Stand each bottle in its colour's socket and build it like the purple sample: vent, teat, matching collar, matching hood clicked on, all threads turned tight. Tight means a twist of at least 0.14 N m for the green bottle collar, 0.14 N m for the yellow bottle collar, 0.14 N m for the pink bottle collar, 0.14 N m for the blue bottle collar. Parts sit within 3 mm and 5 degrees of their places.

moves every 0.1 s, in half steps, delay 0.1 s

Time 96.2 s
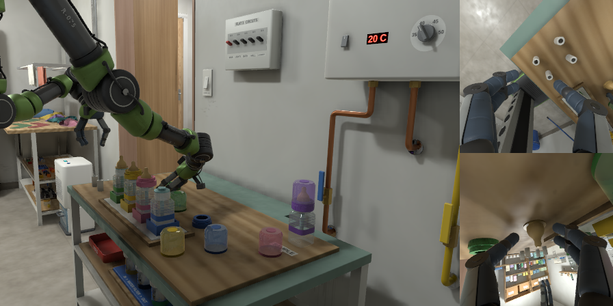C510 R449590553434573518462489408057t500462646i512536647m488537647e431504469 L375553587500600500598500482055t500537645i512464646m488464647e331520511

Rm500499500
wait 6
R499490496
R499480496
R499464496
R499450497
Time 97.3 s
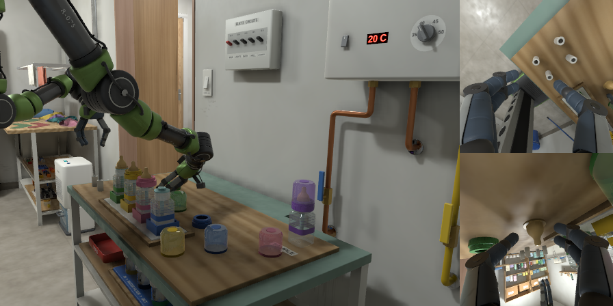C510 R449588553434573518462489408057t500462646i512536647m488536647e430505467 L375553587500600500598500482055t500537645i512464646m488464647e331520511

R499440497
R499438497498498499500t500504500i500496500m500496500
R498452499497488490500t500505500i500495500m500495500
R497470501496476480500t500505500i500495500m500495500
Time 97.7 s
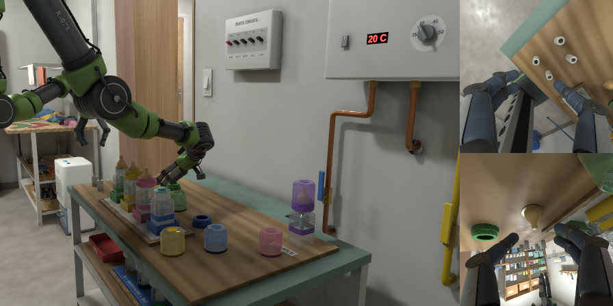C510 R449579553435574517463489408054t500464646i512535647m488535647e427508464 L375553587500600500598500482055t500537645i512464646m488464647e331520511

R497486503497460465500t500505500i500495500m500495500
R495494502497448454500t500502500i500498500m500498500
R495496502499442447500t500506499i500496499m500496499
R494498500502440446500t500502500i500498500m500498500
